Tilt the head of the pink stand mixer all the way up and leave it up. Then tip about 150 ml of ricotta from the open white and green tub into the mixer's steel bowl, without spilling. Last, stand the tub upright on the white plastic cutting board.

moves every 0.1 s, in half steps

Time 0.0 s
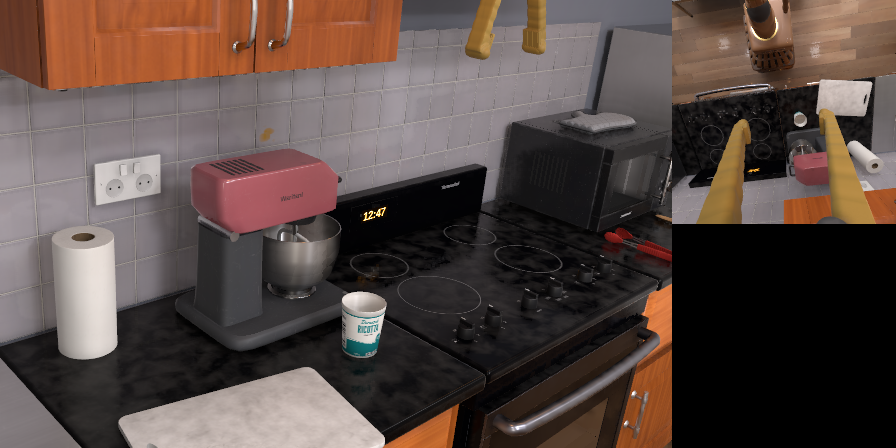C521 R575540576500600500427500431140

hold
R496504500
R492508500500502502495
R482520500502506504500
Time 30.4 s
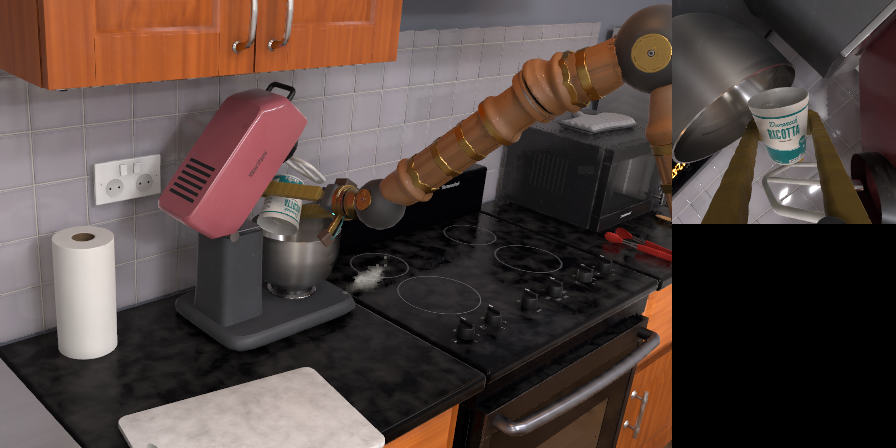C521 R475634647436529571429443459086

R550586513
R512522506
R450412485
R490472496
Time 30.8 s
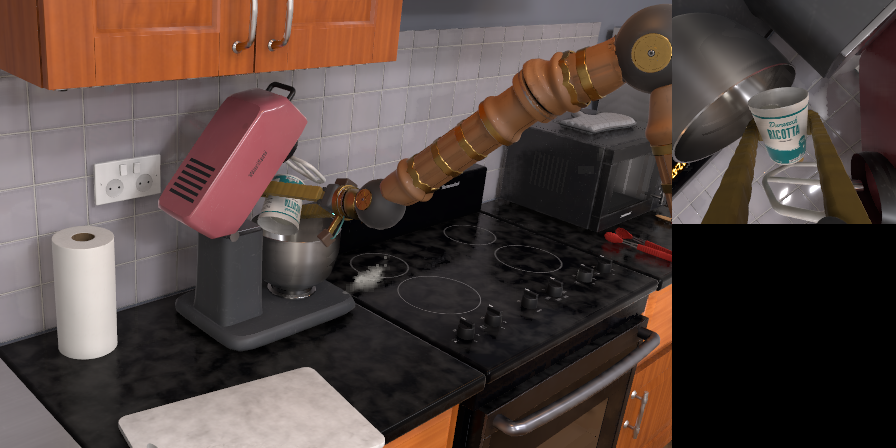C521 R477638648435527571430442458086

R550586513
R524544508
R468442488
R464428488
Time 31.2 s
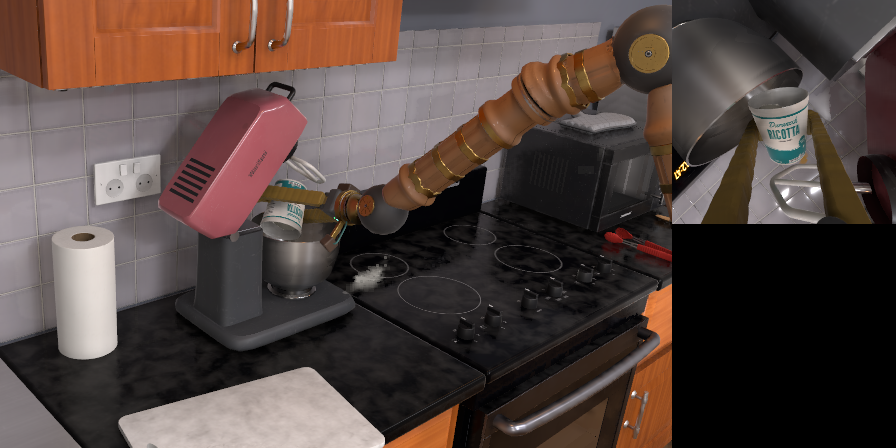C521 R477637648435528571429442459086

R484470494
hold
R502498500
hold
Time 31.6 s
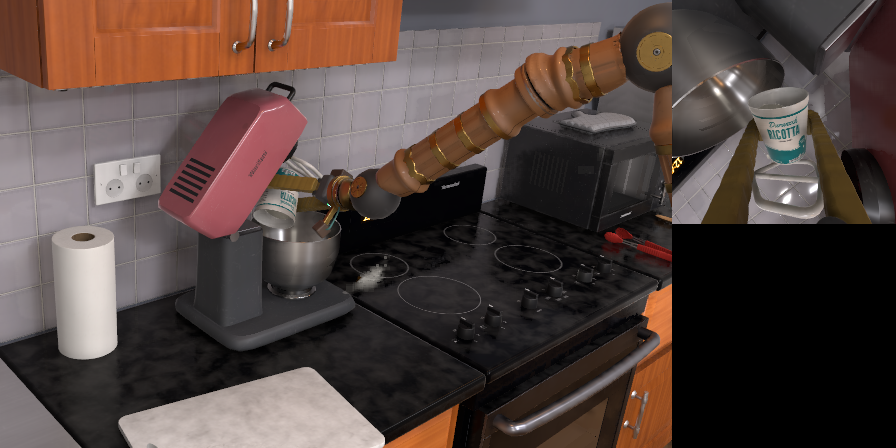C521 R475634647436529571429443459086

hold
hold
hold
hold
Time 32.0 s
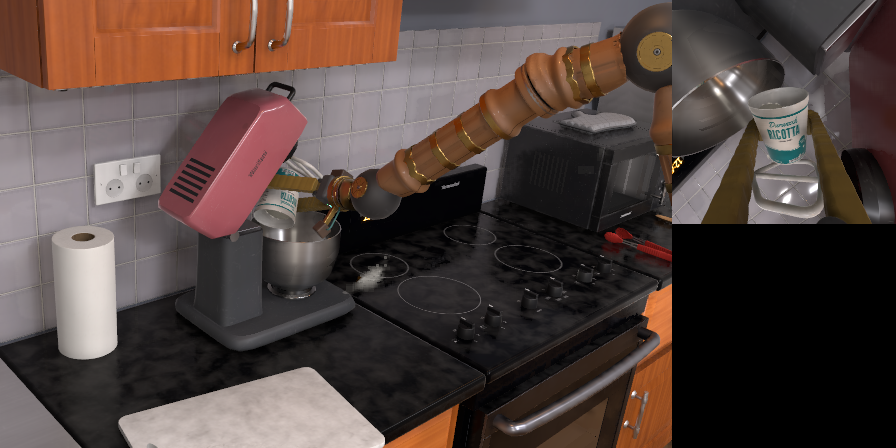C521 R475634647436529571429443459086

hold
hold
hold
hold
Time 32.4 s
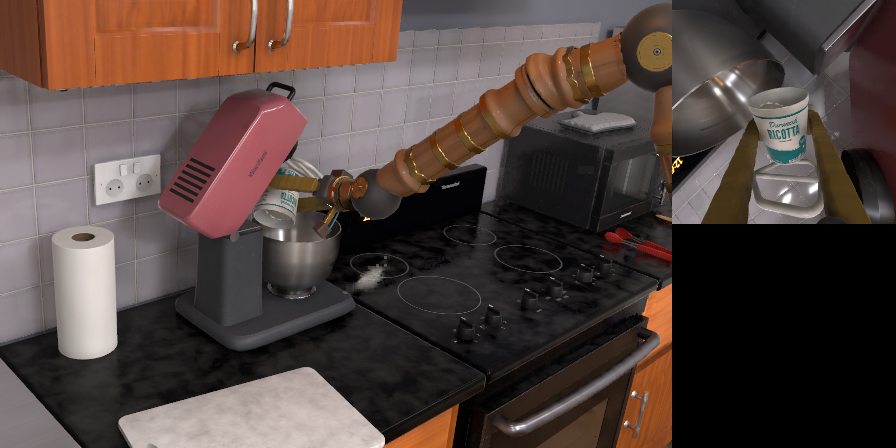C521 R475634647436529571429443459086

hold
R530554512500498500500
R550586517
R498498498
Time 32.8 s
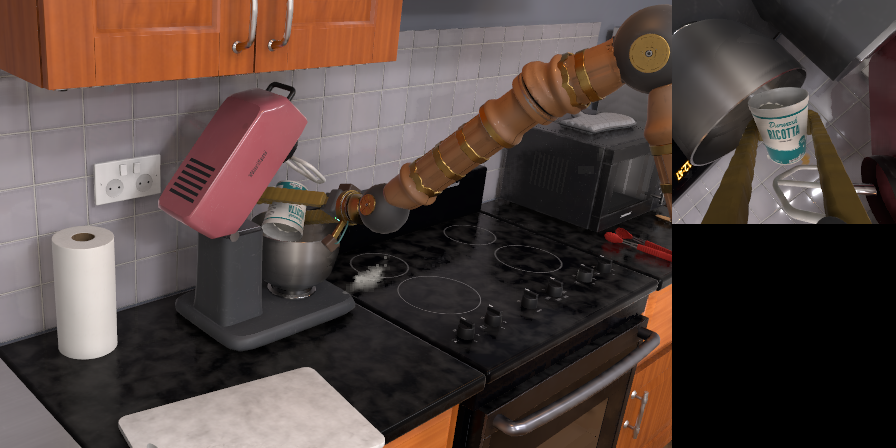C521 R480644649435528570430442458086

R448402483
R492478496498502496500
R550588515
R512522504
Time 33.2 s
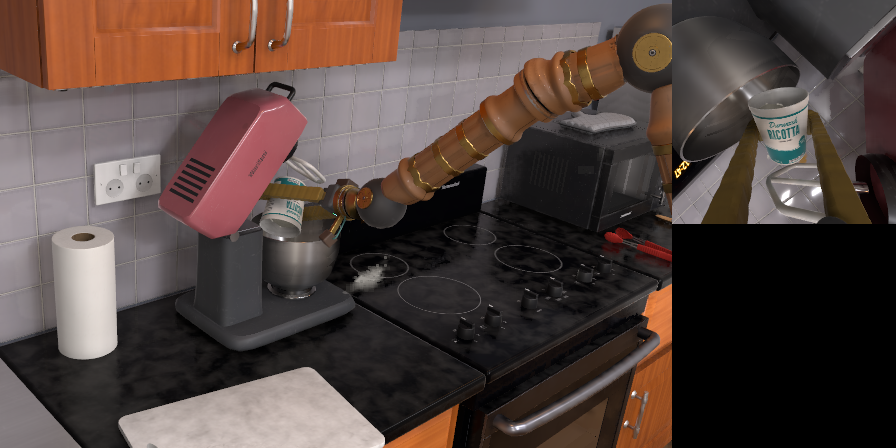C521 R480643649435529570429443458086

R452410482
R490474496
R548588516
R512522506
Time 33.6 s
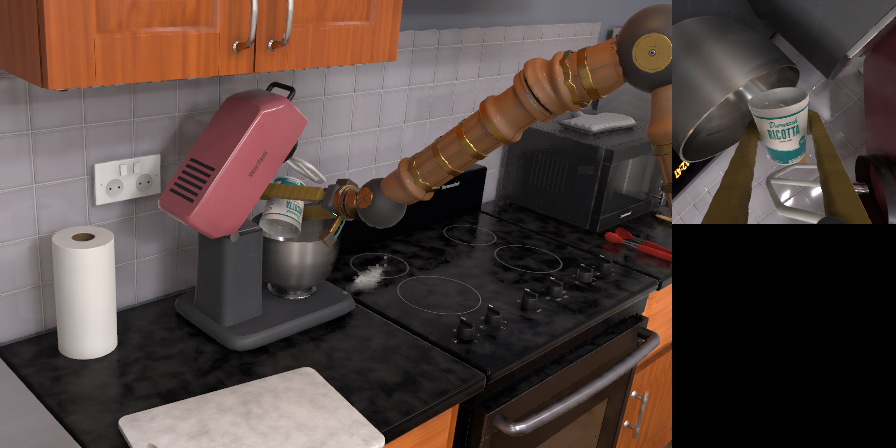C521 R480643649435529570429443458086

R452410482
R490474496
R550586515
R512522506
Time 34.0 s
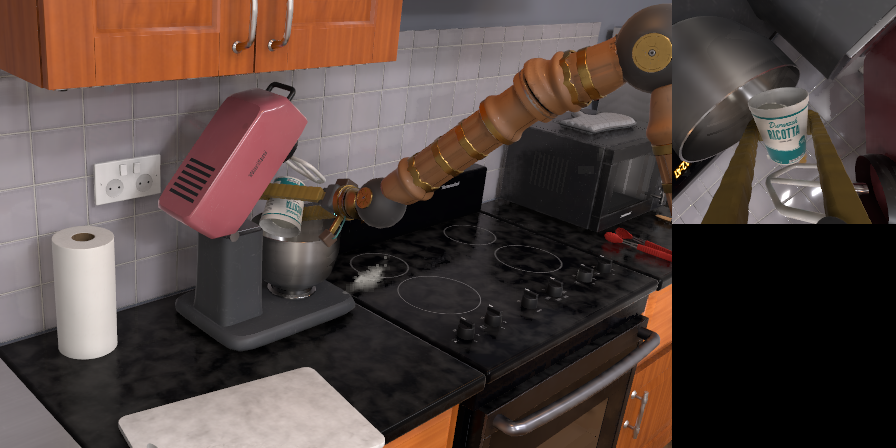C521 R480643649435529570429443458086

R452412482
R490476496
R550586515
R512520504
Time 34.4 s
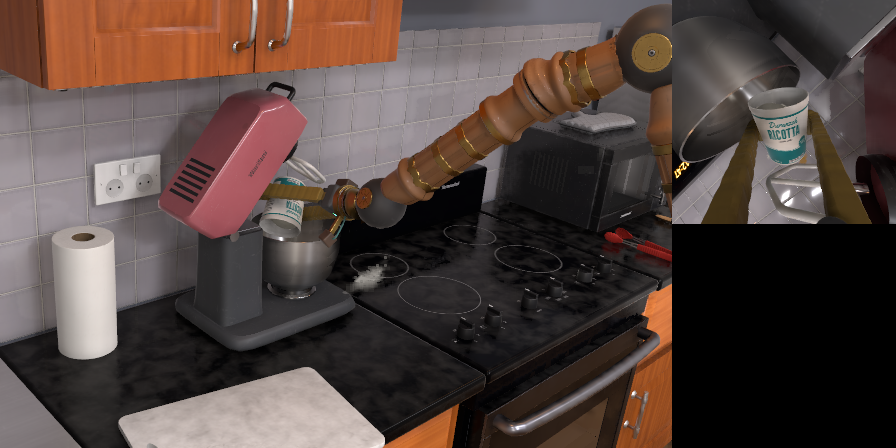C521 R480643649435529570429443458086

R452410482
R490476496
R550586515
R512522506
